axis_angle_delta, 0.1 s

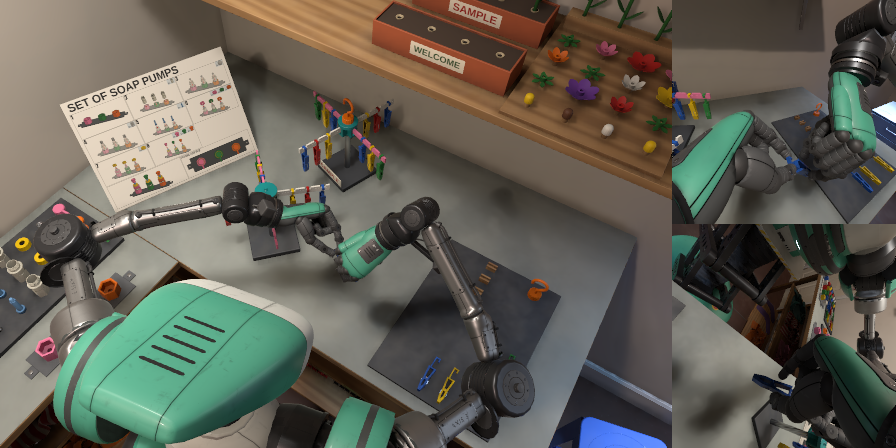R 457 -67 200, 30 40 -87, -88 46 -10, 9, tips 15 29 124, 15 64 126, 6 43 69, -10 41 61, -22 40 55. L 476 -24 224, -25 -68 -69, -88 45 -12, 0, tips 15 -36 124, 16 -57 126, 6 -45 62, -10 -42 56, -22 -42 51. Base. Camera -103 -246 1181, 54 20 -82, 35 -94 0

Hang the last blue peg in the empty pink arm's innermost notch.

right position: -0.8 -1.1 1.3; rotation: 0.02 0.56 -0.83 1.8; thumb: 0.0 -0.1 0.0; index: 0.0 -0.1 0.0; middle: 0.1 0.0 0.1; ring: 0.0 -0.1 0.4; little: 0.1 -0.1 0.3
left position: -0.1 0.1 0.2; rotation: 0.71 0.00 0.71 0.7; gripper: 0.0; thumb: 0.1 -1.2 -0.4; index: 0.2 1.3 -0.5; middle: 0.0 0.0 0.0; ring: -0.1 0.1 0.1; little: 0.1 0.1 0.0
base: 0.0 0.0 0.0
